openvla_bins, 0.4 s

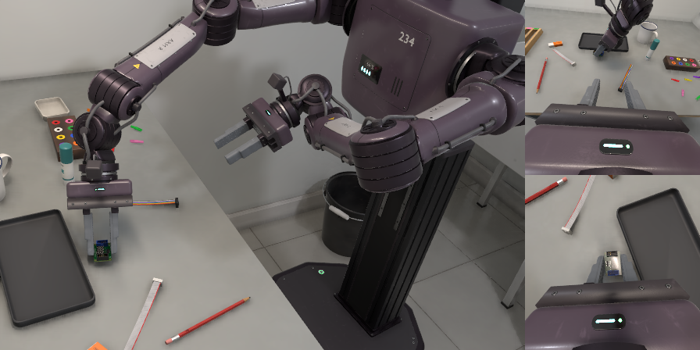R -290 131 1002, 3 100 5, -96 4 -28, 29. L -71 -50 1088, -84 53 -10, -45 -58 68, 46. Camera 763, 14 -80 -59

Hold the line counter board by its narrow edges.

132 116 138 113 214 191 55 128 128 128 128 128 128 106
